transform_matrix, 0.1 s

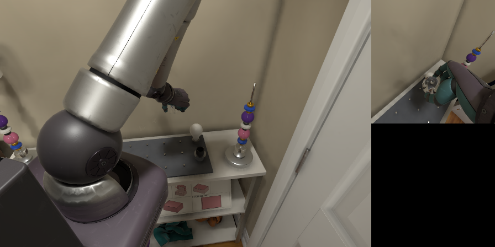R 530 34 275, 29 31 -90, 74 -68 0, 28, tips 15 17 124, 15 74 125, 6 46 63, -10 43 56, -22 42 51. Base. Camera -117 -219 765, 74 23 -64, 30 -95 0
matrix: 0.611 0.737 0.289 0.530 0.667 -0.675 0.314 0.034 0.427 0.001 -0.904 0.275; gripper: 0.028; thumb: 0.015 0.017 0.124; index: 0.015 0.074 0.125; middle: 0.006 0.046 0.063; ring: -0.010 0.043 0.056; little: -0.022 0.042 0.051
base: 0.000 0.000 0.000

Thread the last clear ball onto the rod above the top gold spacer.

matrix: 0.717 0.610 0.338 0.535 0.552 -0.793 0.260 -0.025 0.426 0.000 -0.905 0.322; gripper: 0.012; thumb: 0.016 0.033 0.121; index: 0.017 0.059 0.122; middle: 0.006 0.045 0.063; little: -0.022 0.042 0.050
